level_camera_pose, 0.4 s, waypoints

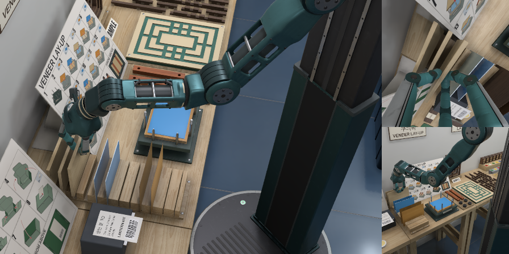R -200 1331 1076, -9 100 1, 98 9 -17, 3, tips 0 -17 152, 5 3 151, -5 3 152. Base. Camera 1487, 5 75 66, 100 -7 0
R450833519491600501598509483003t500500500i500500500m500500500 B500500500

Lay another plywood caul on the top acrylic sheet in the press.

R453810520492600501598508483025t500527485i473484476m529483474 B501500500
